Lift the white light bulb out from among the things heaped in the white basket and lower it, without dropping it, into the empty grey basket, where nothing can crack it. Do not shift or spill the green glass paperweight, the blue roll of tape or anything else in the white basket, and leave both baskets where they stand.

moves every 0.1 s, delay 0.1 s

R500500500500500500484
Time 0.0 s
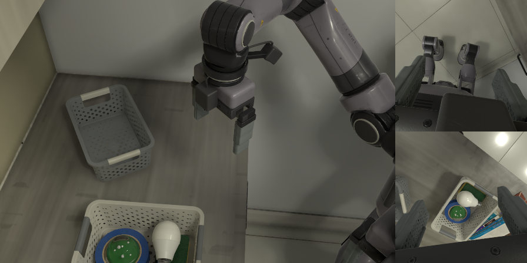C548 R512646380499600500564501423094e550611438 L562637303500600499436500577094e631600293

R496505498499504500500
R489513495498511500500
R484519493497522499500
R482520492495532499500
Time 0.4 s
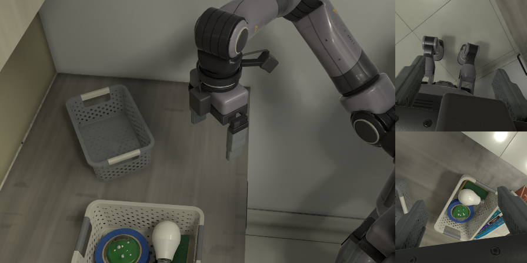C548 R509650379499600498555499416092e549611438 L562637303500600499436500577094e631600293

R483520491494537498500
R483521492494539497500
R484521492494539497500
R484521492494539496500
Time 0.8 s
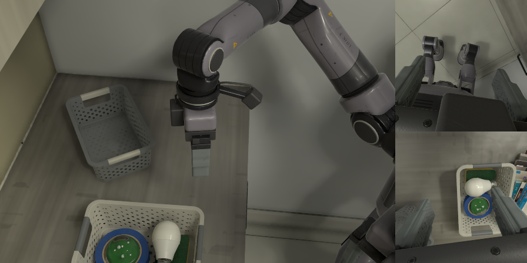C548 R502659375500600490502490400078e547612436 L562637303500600499436500577094e631600293

R485521492494539495500
R485522493494539494500
R485522493493539493500
R486523493493539492500
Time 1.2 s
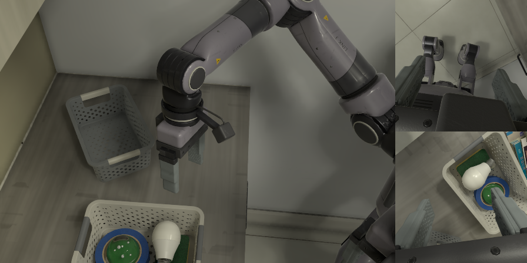C548 R495668372499598481446484418078e545613434 L562637303500600499436500577094e631600293

R487523493494539491500
R488524493494538490500
R489524494494537489500
R489524495494537488500e494502493
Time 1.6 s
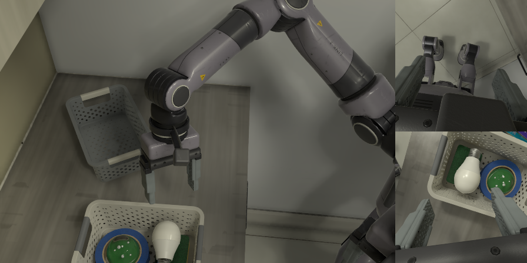C548 R490678368500596472408489463078e543614432 L562637303500600499436500577094e631600293

R491523495495530491500e494502493
R493522496497519494500e494504495
R496515498498510497500
R498506500
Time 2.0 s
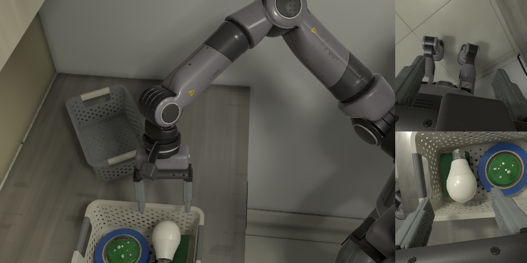C548 R486688367500594466400500500078e540616429 L562637303500600499436500577094e631600293

R500501500
R500500500
R500500500500499500497
R500505499500500500500
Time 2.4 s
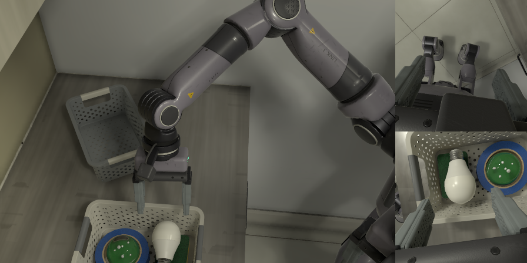C548 R486689367499594466400500502078e539616429 L562637303500600499436500577094e631600293

R501514497500501500500
R501524494500502499500
R501532492500502499500
R500533490500502500500
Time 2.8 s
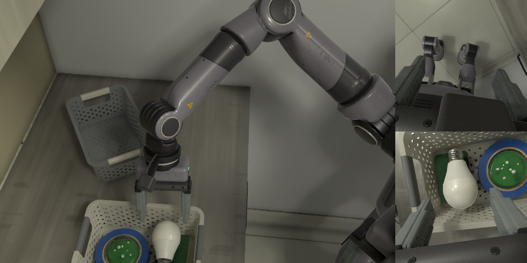C548 R486696365499594466400501503075e538618428 L562637303500600499436500577094e631600293

R500529490500501501497
R500523492
R500518493500500500497
R499511496
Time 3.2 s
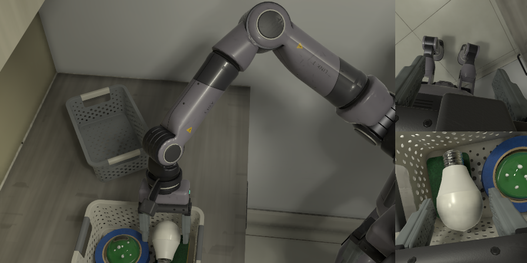C548 R486708361499594466400500504069e533622423 L562637303500600499436500577094e631600293

R499505498500500500497
R500501500
R500499500499500500497
hold
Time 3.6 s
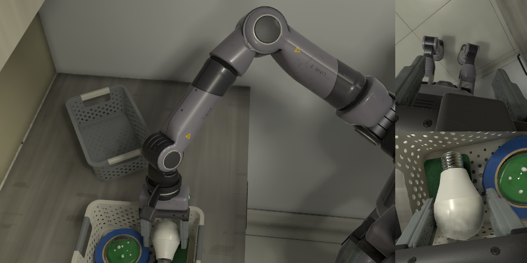C548 R486711360499594466400500504063e532623422 L562637303500600499436500577094e631600293

R500500500500500500497
R500500500
R500500500500500500497
hold
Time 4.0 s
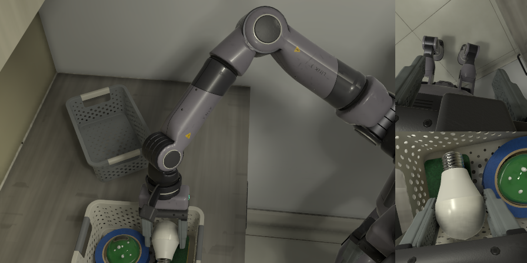C548 R486710360499594466400500504058e532623422 L562637303500600499436500577094e631600293

R500500500500500500497
hold
R500500500500500500497
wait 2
R500491500
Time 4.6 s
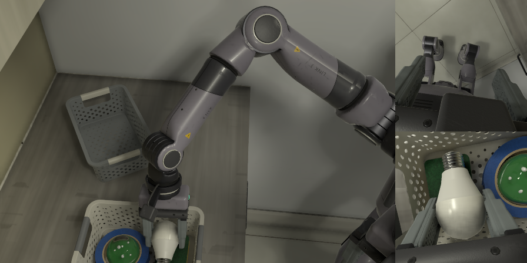C548 R486710360499594466400500504058e532623422 L562637303500600499436500577094e631600293

R500482500
R500472500
R499464501
R497456505500505500500
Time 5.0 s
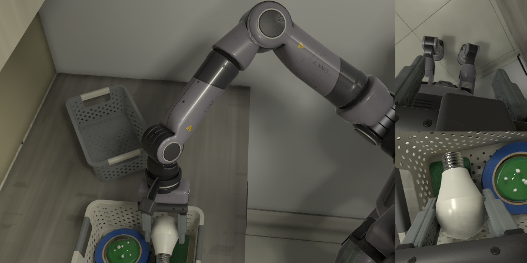C548 R486703360499594466400500504058e534621424 L562637303500600499436500577094e631600293

R494455511501511500500
R487466521501520500500e517481504
R480480531500528499500e515488509
R476492538500533500500e511495512
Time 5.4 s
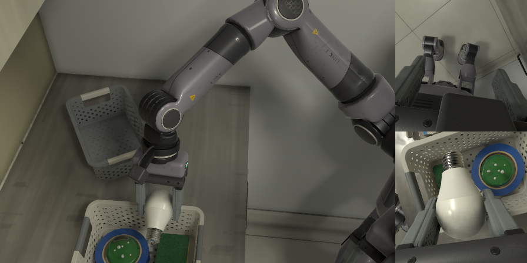C548 R483686365493594467402500521058e541613426 L562637303500600500436500577094e631600293

R477500540501534500500e508496508
R477502540501533499500e506497505
R476502540501533500500e503498503
R477503541501534500500e502498500
